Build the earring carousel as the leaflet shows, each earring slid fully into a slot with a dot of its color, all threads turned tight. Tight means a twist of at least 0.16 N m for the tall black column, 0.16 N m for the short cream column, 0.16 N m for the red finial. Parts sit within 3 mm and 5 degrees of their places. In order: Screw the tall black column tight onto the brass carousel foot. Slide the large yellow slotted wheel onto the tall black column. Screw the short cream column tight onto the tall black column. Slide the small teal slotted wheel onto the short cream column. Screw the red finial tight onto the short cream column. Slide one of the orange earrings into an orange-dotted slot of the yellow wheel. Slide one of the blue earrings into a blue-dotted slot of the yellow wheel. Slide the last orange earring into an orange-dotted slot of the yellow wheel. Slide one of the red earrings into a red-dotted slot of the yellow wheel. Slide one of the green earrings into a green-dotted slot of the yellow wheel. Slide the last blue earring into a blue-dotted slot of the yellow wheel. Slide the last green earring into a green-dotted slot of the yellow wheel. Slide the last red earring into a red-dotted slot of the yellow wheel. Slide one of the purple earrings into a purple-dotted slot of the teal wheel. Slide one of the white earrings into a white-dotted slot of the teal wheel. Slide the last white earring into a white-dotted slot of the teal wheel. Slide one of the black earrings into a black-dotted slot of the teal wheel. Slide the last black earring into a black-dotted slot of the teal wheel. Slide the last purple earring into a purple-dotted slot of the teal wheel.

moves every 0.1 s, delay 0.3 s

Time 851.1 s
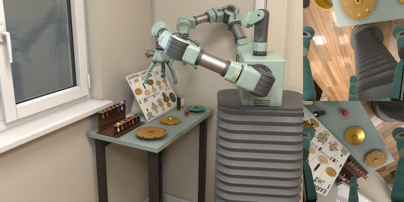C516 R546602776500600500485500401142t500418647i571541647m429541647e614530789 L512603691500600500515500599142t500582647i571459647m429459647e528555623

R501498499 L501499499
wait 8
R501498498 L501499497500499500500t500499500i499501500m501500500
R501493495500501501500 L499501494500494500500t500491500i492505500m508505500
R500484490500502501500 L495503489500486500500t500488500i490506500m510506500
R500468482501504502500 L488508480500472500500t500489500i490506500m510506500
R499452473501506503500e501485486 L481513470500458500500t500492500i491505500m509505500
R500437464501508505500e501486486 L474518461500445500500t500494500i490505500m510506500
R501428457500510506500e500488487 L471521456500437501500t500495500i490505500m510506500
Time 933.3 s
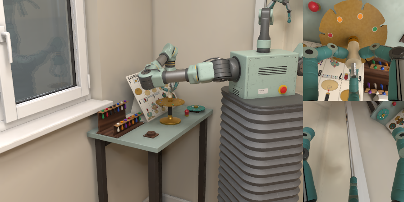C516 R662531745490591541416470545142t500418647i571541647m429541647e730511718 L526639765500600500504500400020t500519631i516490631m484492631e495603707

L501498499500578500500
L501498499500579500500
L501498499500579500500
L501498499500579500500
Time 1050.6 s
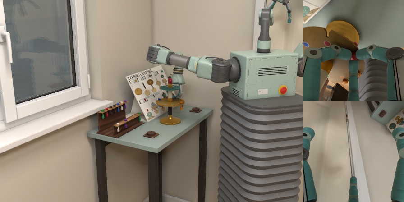C516 R663531745490591541416470545142t500418647i571541647m429541647e730511718 L535653781491598485552518583010t500514631i511494631m489494631e506578730

Lt500504499i503498499m497498499
Lt500507501i506497500m494496500
L500498499500500501500t500505501i506497501m494497501
Lt500504501m495497501
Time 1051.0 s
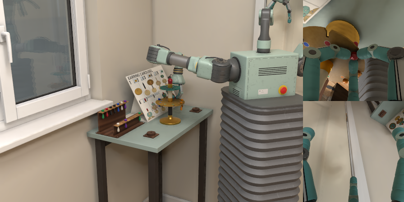C516 R663531745490591541416470545142t500418647i571541647m429541647e730511718 L535653780491598485552518583015t500517631i513492631m487493632e506578730

hold
L501499499
L502496500
L503492502
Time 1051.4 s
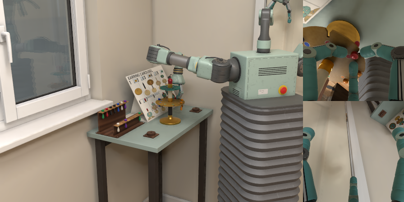C516 R663531745490591541416470545142t500418647i571541647m429541647e730511718 L535653780490598484552518583027t500522632i519489632m481489632e506578730

L501488508501494500500
L496487517502484501500
L484489521503469503500
L469493520504453505500
L454495511506441506500
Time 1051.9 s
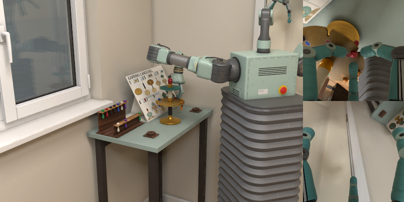C516 R662531745490591541416470545142t500418647i571541647m429541647e730511718 L535651782491598485550518585028t500522632i519489632m481489632e507577731

L443496501507435507500
L438496489507432507500
L435495477507432506500
L437495463508435505500
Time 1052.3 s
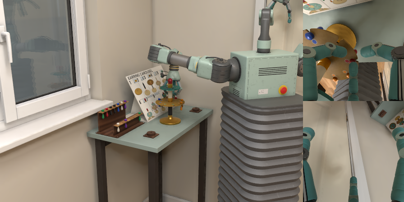C516 R663531745490591541416470545142t500418647i571541647m429541647e730511718 L525649788493599485503515599028t500522632i519489632m481489632e506579730

L441497449508441504500
L446503438508453502500
L449512433508467501500
L452524437507482499500
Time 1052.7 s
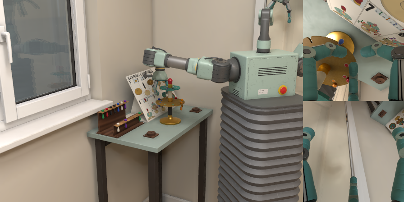C516 R662531745490591541416470545142t500418647i571541647m429541647e730511718 L505648781497599490435506576028t500522632i519489632m481489632e497582715

L456536447506495499500
L465542462504502498500
L478542477502504499500
L489534489
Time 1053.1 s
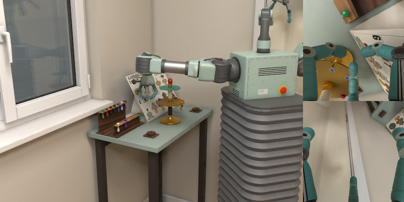C516 R662531744490591541416470545142t500418647i571541647m429541647e730511718 L488653761499600497412500548028t500522632i519489632m481489632e491588691

L497524496500502500500
L499514498
L501506499
hold
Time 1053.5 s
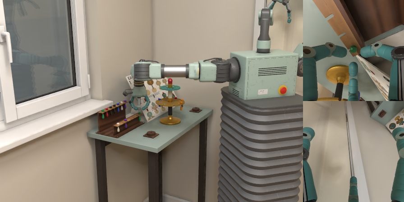C516 R662531745490591541416470545142t500418647i571541647m429541647e730511718 L481666754501600500414501550028t500522632i519489632m481489632e490592686

hold
Lt500500501i501499501
Lm499500501
Lt500495501i497501501m503502501
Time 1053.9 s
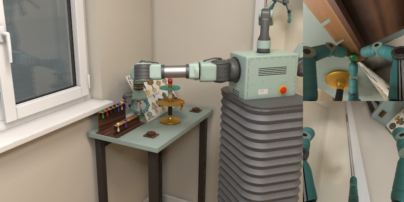C516 R662531745490591541416470545142t500418647i571541647m429541647e730511718 L480669754501600500414501551028t500522632i519489632m481489632e490592686

Li496502500
Lm504503500
Lt500496500i496503500m504503500
Li496503500m504503500
Lt500497500i496502500m504502500
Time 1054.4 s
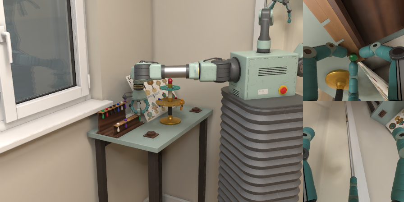C516 R662531745490591541416470545142t500418647i571541647m429541647e730511718 L480668754500600500414500551022t500518633i516490633m483490633e490592686

Lt500496500i496502500m504502500
Li496502500m504502500
Lt500500499i499501499m501500499
Lt500498498i495502497m505502497
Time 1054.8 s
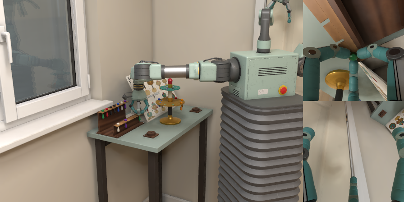C516 R662531745490591541416470545142t500418647i571541647m429541647e730511718 L480668754500600500414500551013t500515632i513493632m487493632e490592686

Lt500496496i492504494m508504494
Lt500494496i491505494m509505494
Lt500495497
Li492504495m508504495
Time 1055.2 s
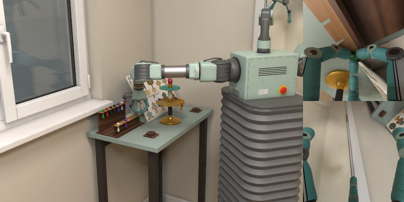C516 R662531745490591541416470545142t500418647i571541647m429541647e730511718 L480669754501600500414501551010t500514631i511494632m488494632e490592686

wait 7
L502495499
L503492499
L507491496
L513492491
L520492482501499500500
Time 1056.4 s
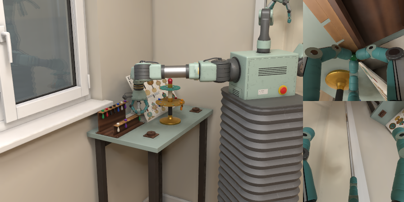C516 R662531745490591541416470545142t500418647i571541647m429541647e730511718 L481668754501600500414501551010t500513631i511494632m488494632e490592686

L527489473503498500500
L533480464505496499500
L541470460507494499500
L552465463508493500500
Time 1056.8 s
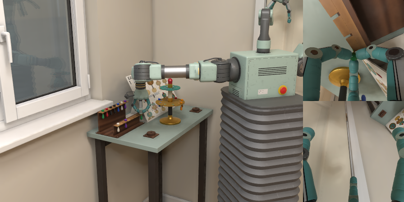C516 R662531745490591541416470545142t500418647i571541647m429541647e730511718 L485666750500600501414500550010t500513631i511494632m488494632e490592681

L564466471508492500500
L574473481507491501500
L578480491507490501500
L575489500506490501500
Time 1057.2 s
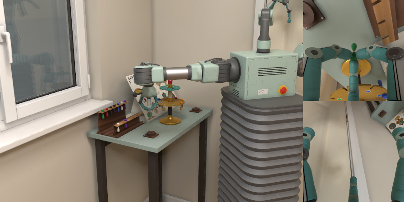C516 R662531744490591541416470545142t500418647i571541647m429541647e730511718 L500657738500600509410496544010t500513631i511494632m488494632e492592664

L567496508505490501500
L549500513504492500500e494495540
L531501516502494500500e496495536
L515500512e498496523
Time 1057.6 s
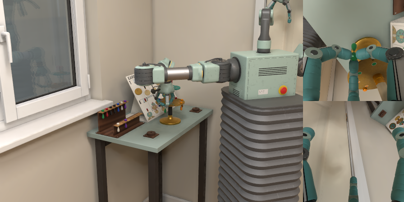C516 R662531745490591541416470545142t500418647i571541647m429541647e730511718 L523652737497599516406491534010t500513631i511494632m488494632e491591666

Le499498512
hold
hold
hold
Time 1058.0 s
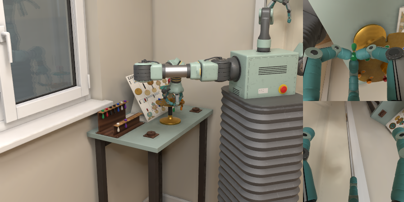C516 R662531745490591541416470545142t500418647i571541647m429541647e731510718 L531653742496598517405491529010t500513631i511494632m488494632e490590676

hold
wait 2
L502498500
hold
hold
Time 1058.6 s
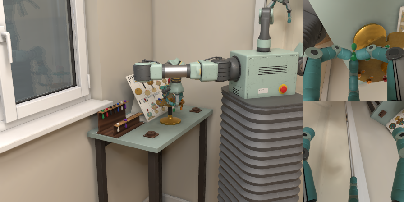C516 R662531745490591541416470545142t500418647i571541647m429541647e731510719 L531653742496598518405491529010t500513631i511494632m488494632e490590676

hold
L500499504
L499499508
L498500512
L498500513
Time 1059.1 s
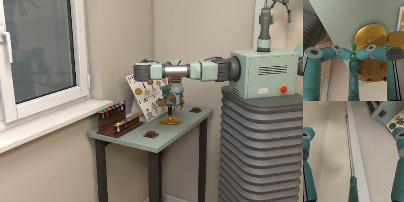C516 R662531745490591541416470545142t500418647i571541647m429541647e731510718 L531653742496598517405491529010t500513631i511494632m488494632e490590676

L499501511
L499500509
L500500505501500500500
hold
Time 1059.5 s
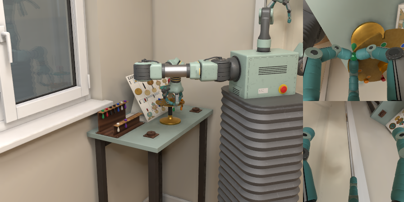C516 R662531745490591541416470545142t500418647i571541647m429541647e731510719 L530653746496598517405491529010t500513631i511494632m488494632e490590680

hold
hold
hold
hold
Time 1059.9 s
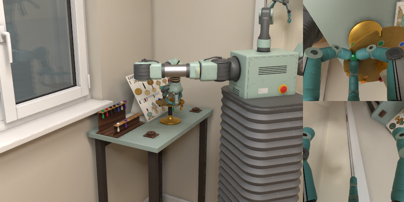C516 R662531745490591541416470545142t500418647i571541647m429541647e731510718 L530654747496598518405491529010t500513631i511494632m488494632e490590681

Lt500498499i496502498m504502498
Lt500501500i499500500m501500500
Lt500502500i501499500m499499500
Lt500503500i502499500m498499500
